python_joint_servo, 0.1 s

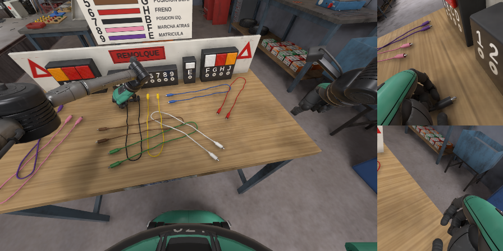R joints 91 92 -85 135 -129 80 -78, 439 -352 140, 20 17 -97, 64 -77 0, 13, tips 17 27 106, 17 67 107, 6 43 74, -10 40 66, -21 39 60. L joints 83 27 -94 58 -129 97 -34, 623 302 -5, 25 8 -97, 28 -96 -1, 12, tips 18 -28 105, 17 -66 107, 6 -43 75, -10 -40 66, -22 -39 59. Torso joints 256. Base. Head 0 46. Camera 126 -1 452, 61 0 -79, 0 -100 0
right.servo_j([1.596, 1.603, -1.490, 2.351, -2.246, 1.389, -1.366])
right.gripper.move(0.013)
right.move_thumb(0.017, 0.027, 0.106)
right.move_index(0.017, 0.067, 0.107)
right.move_middle(0.006, 0.043, 0.074)
right.move_ring(-0.010, 0.040, 0.066)
right.move_little(-0.021, 0.039, 0.060)
left.servo_j([1.455, 0.472, -1.639, 1.020, -2.251, 1.691, -0.594])
left.gripper.move(0.012)
left.move_thumb(0.018, -0.028, 0.105)
left.move_index(0.017, -0.066, 0.107)
left.move_middle(0.006, -0.043, 0.075)
left.move_ring(-0.010, -0.040, 0.066)
left.move_little(-0.022, -0.039, 0.059)
torso.move(0.256)
base.move(0.000, 0.000, 0.000)
head.move(0.000, 0.799)

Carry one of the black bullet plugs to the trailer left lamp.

right.servo_j([1.597, 1.602, -1.489, 2.350, -2.244, 1.390, -1.367])
right.move_thumb(0.018, 0.027, 0.106)
right.move_ring(-0.010, 0.041, 0.066)
left.servo_j([1.456, 0.460, -1.641, 1.001, -2.250, 1.691, -0.603])
left.gripper.move(0.014)
left.move_thumb(0.017, -0.026, 0.108)
left.move_index(0.018, -0.067, 0.108)
left.move_ring(-0.010, -0.040, 0.067)
left.move_little(-0.021, -0.039, 0.060)
